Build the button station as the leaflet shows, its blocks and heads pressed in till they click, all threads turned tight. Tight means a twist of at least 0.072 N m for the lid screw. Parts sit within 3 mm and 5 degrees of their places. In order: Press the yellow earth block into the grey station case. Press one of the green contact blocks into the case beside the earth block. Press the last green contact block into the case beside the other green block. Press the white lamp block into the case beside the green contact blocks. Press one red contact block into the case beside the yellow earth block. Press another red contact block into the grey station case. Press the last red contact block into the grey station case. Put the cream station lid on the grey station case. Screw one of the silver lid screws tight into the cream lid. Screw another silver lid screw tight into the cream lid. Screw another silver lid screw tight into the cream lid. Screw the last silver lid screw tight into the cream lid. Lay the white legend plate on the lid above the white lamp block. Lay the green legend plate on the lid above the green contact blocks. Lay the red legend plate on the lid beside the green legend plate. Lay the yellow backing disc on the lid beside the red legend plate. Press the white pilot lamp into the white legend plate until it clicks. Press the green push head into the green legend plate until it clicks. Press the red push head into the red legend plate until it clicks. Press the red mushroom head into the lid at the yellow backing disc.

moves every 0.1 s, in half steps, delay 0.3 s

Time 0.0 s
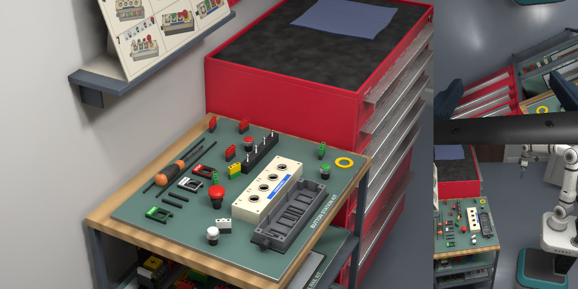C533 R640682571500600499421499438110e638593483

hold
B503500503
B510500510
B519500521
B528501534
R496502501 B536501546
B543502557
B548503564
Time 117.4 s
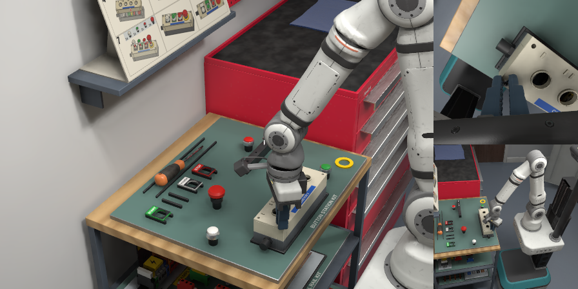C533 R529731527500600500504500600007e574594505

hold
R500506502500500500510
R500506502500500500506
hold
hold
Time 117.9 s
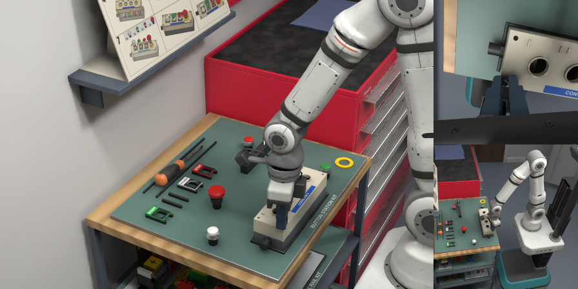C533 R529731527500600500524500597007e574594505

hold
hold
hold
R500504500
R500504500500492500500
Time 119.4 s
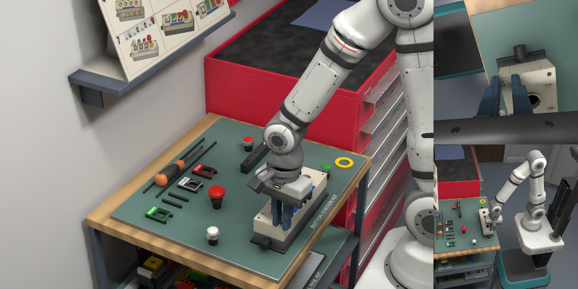C533 R529731527500600500409500543013e574594505

R500502502502386498500
R498500502502386500500
R500500502500386500500
R500500502500386500500
R500500500502388500500
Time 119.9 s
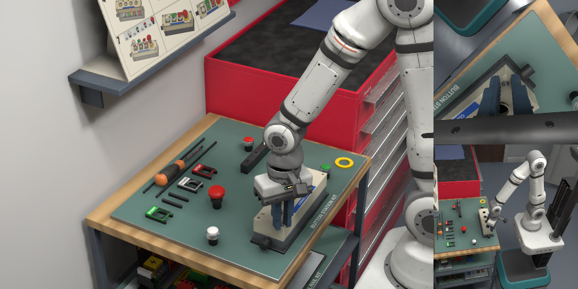C533 R529731527500600500418500443013e574594505

R500500500502388500500
R500500500500386498500
R500500500500386498500
R500500500502386500500
R500498500502386500500
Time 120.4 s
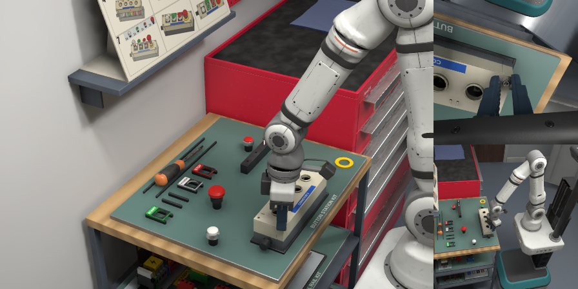C533 R529731527500600500508500400013e574594505

R500498500500388498500
R500500500500388498500
R500500500500386500500
R500498500500386500500
R500498500502388500500
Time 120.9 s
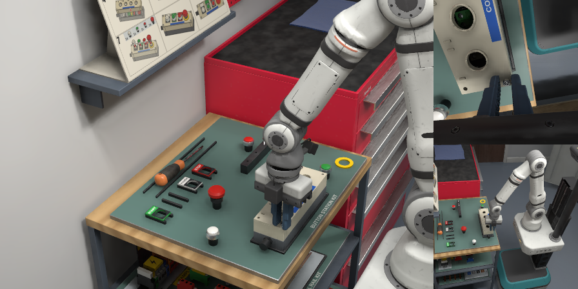C533 R529731527500600500590500456013e574594505

R500500500502388500500
R500500500500386500500
R500500500500394500486
R500500500500434500500
R500500500500476500500
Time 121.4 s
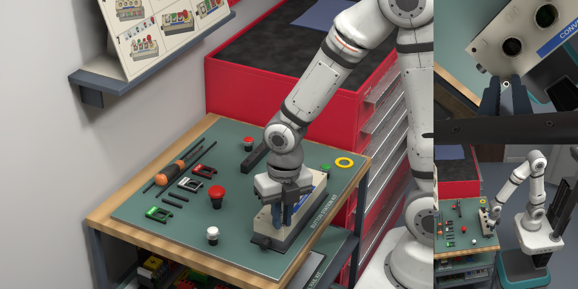C533 R529731527500600500583500556013e575594505

R500500500500496500500
R500500500500508500500
R500500500500546500500
R500500500500588500500
R500500500500610500500
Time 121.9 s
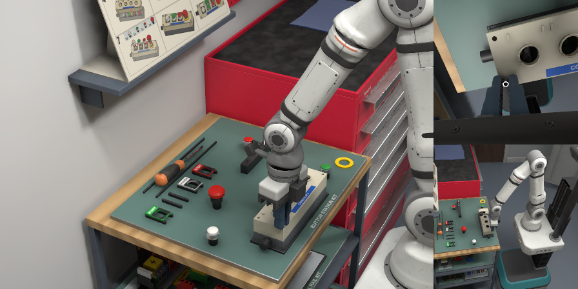C533 R529731527500600500564500577007e575594505

R500500500500612502500
R500500500500612502500
R500500500498614502500
R498500500498614502500
R498500500500614500500
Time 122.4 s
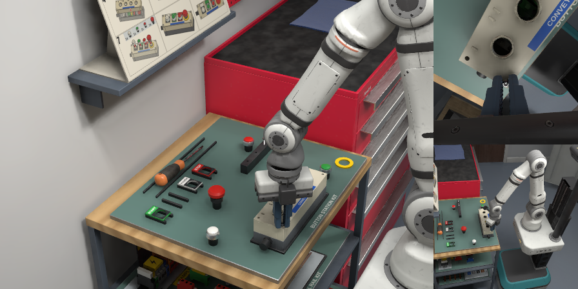C533 R529731527500600501600500494007e575594504

R498500500500612500500
R498500500500612502500
R498500500500614502500
R498500500500614502500
R498500502500614502500
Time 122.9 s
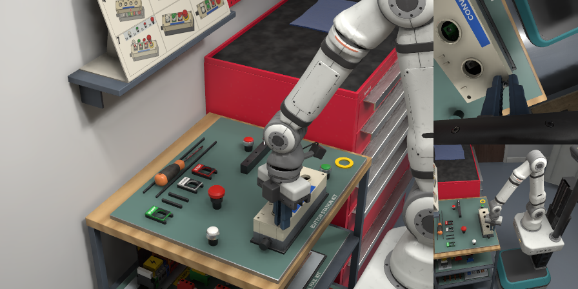C533 R529731527500600501545500411007e575594504

R498500502500612502500
R498500502500612502500
R498500502500614502500
R498500502500614502500
R498500502500612502500
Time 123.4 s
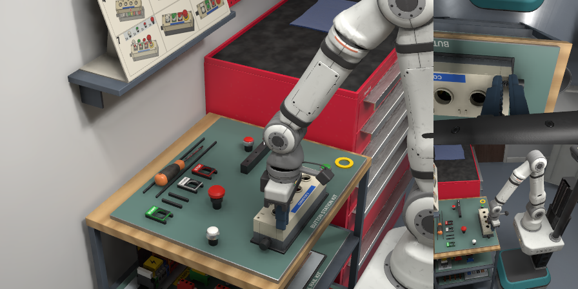C533 R529731527501600500446501416007e574594504

R500500504500612502500
R500500504500614502500
R500500502500614502500
R500500502500614502500
R500500502500614502500
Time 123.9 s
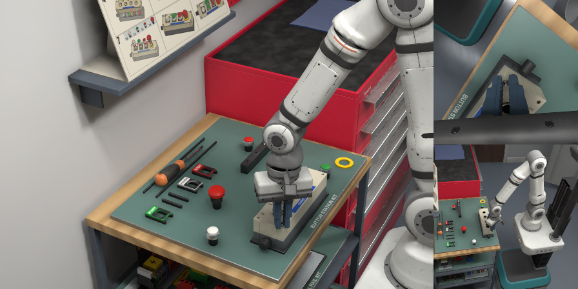C533 R529731527501600500400501505007e574594505

R500500502500612502500
R500500502500612500500
R502500502500614500500
R502500502500614500500
R502500502500606500500
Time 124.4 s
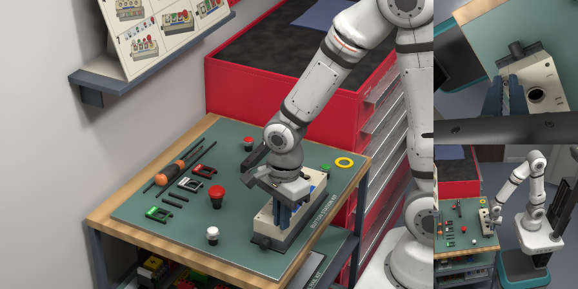C533 R529731527500600500454500589007e574594505

R502500500500566500500
R502500500500524500500
R502500500500504500500
hold
R502500500500500500510
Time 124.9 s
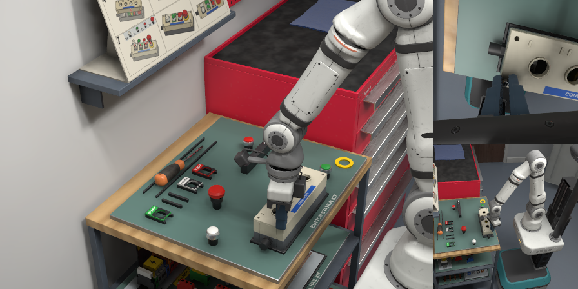C533 R529731527500600500524500597007e574594505

R502500500500500500506
hold
hold
R500500500500490500500
R500500500500452500500
R500498500500412500500
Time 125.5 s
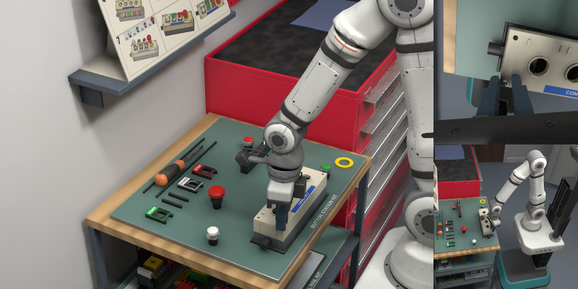C533 R529731527500600500524500597013e574594505

R500498500502392500500
R500500500502388500500
R500500500500386498500
R500500500500386498500
R500500500500386500500
